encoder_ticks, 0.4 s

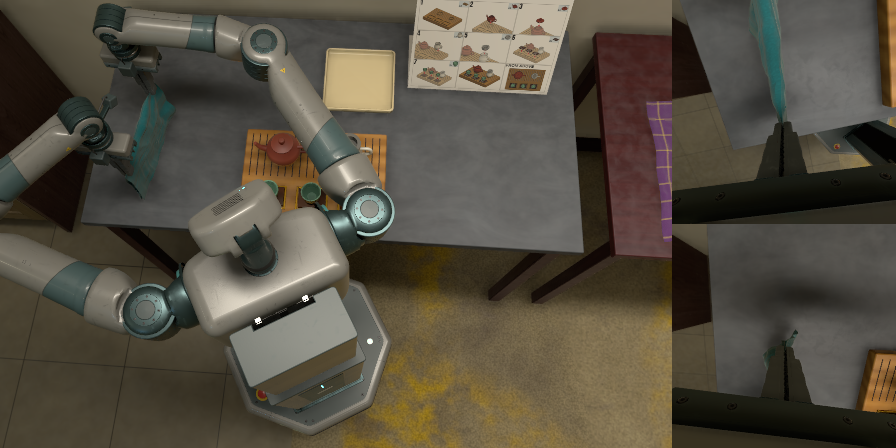R joints 98 -2 -87 59 96 -96 96, 685 88 968, 0 0 -100, -56 -83 0, 2. L joints 95 47 -79 123 -79 101 -136, 491 219 968, 0 0 -100, -56 -83 0, 2. Torso joints 609. Base. Camera -271 -26 2264, 30 -12 -95, -43 -90 -2
3167,2028,1058,2724,3137,954,3135,2,3133,2584,1154,3449,1153,3194,497,2,609,0,0,2048

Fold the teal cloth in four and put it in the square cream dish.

3167,2028,1058,2724,3136,954,3135,0,3133,2584,1153,3449,1154,3195,497,4,609,0,0,2048
